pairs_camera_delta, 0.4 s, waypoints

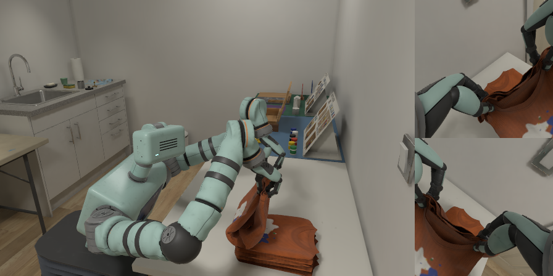R 161 152 872, -9 80 59, 95 25 -20, 1, tips 12 26 106, 18 39 105, 4 41 105. L 196 106 987, -21 96 19, -95 -25 20, 0, tips 12 -29 105, 18 -42 105, 3 -40 106. Base. Camera 690, -3 -94 -35

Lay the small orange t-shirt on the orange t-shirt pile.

R: position x=+56 y=+30 z=-5 rotation rx=+2.3 ry=-3.2 rz=+7.9 grip=-1 thumb thumb_x=+5 thumb_y=+35 thumb_z=-17 index index_x=-4 index_y=-19 index_z=-11 middle middle_x=+0 middle_y=-11 middle_z=-6 | L: position x=+55 y=+30 z=-5 rotation rx=+2.1 ry=-3.2 rz=+7.9 grip=-1 thumb thumb_x=+4 thumb_y=-34 thumb_z=-17 index index_x=-2 index_y=+20 index_z=-10 middle middle_x=+1 middle_y=+12 middle_z=-7 | base forward=+0 left=+0 turn_left=+0.0
